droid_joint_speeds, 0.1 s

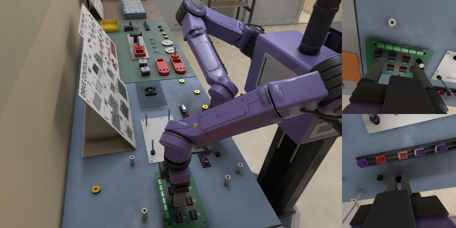R joints 117 19 63 124 -56 -73 122, 327 -12 32, 1 0 -100, -10 -99 0, 15. L joints 135 13 23 91 -15 -62 40, 545 172 66, 0 -1 -100, -10 -99 1, 78. Torso joints 657. Base. Camera 707 562 696, -26 -72 -64, -95 32 3

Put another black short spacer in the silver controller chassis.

[0.19, 0.69, -0.06, 0.01, 0.31, -0.39, -0.53, 1.00, 0.01, 0.00, 0.00, -0.01, 0.01, -0.02, 0.00, 0.17, -0.007, 0.000, 0.000, 0.00]
